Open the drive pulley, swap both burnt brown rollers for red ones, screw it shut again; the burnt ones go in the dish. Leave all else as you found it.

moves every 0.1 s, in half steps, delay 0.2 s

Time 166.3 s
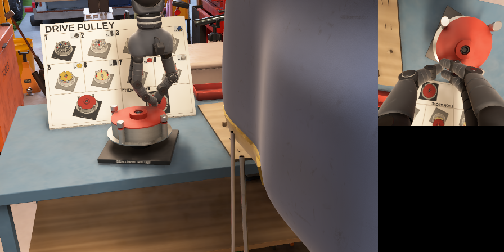C525 R476606523500600500408500461000t500492675i515507677m485511677e572482549

R500502502500398502500i500497499
R500502502498400500500t500507497m500494498e488464489
R498502502498400500500i500496498m500493497
R496502501500398500500t500508496
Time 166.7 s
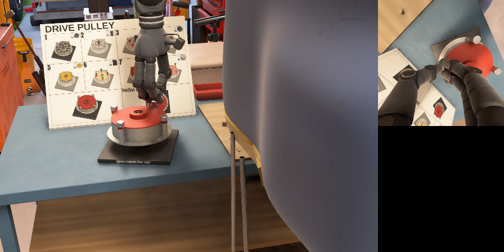C525 R477606523500600500459500409000t500492675i515506676m485511677e570473548

R496502499500398502500t500509496i500495498m500492497
R496502499498398500500i500495498e481462484
R494502499498398500500t500510495m500490496
R495502497500398500500
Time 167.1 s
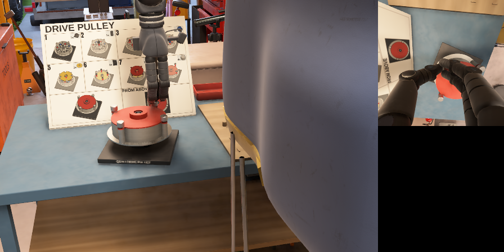C525 R477607525500600500532500405000t500493675i515505676m485511677e567465545

R495502497500398500500i500495498e476464479
R495502497500398500500
R495502495498398500500e471462474
R495502495498396500500
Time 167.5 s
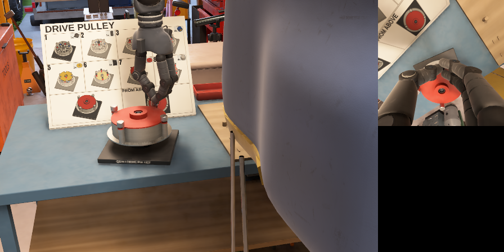C525 R476607525500600500588500453000t500493675i515505676m485511678e562456540

R495500493500394500500
R495500493500392500500e464466466
R495500493498394500500
R498500491498394500500
